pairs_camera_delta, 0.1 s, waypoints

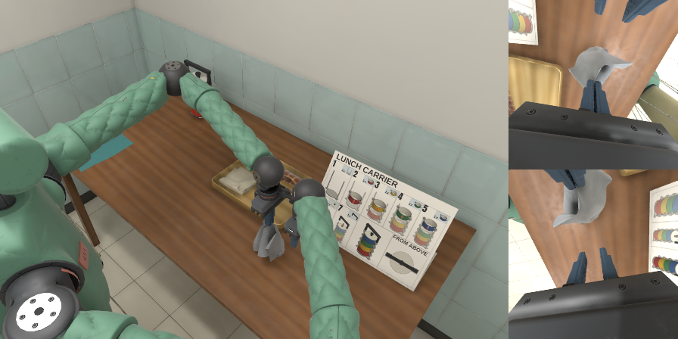R 130 211 1206, -7 69 72, 66 -51 55, 25. L 47 161 1260, 3 75 66, -66 52 -55, 2. Base. Camera 1931, -1 -74 -68

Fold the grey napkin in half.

R: position x=+1 y=+0 z=-1 rotation rx=+0.0 ry=+0.1 rz=+0.0 | L: position x=+0 y=+0 z=+0 rotation rx=+0.0 ry=-0.3 rz=+0.4 grip=+3 | base forward=+0 left=+0 turn_left=+0.0
